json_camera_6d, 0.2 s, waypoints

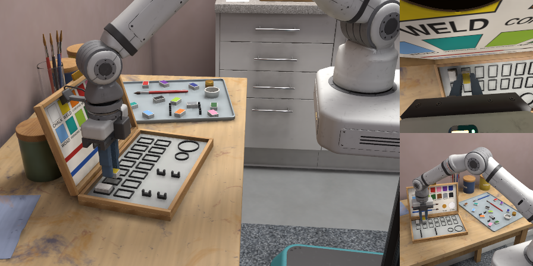R -181 70 991, 1 89 47, 29 -45 85, 18. Base. Camera 562, -1 -89 -46
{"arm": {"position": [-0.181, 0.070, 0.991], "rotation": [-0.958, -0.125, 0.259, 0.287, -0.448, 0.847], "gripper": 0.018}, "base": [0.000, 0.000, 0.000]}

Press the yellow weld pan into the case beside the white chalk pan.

{"arm": {"position": [-0.181, 0.097, 1.005], "rotation": [-0.957, -0.122, 0.264, 0.290, -0.446, 0.847], "gripper": 0.000}, "base": [0.000, 0.000, 0.000]}
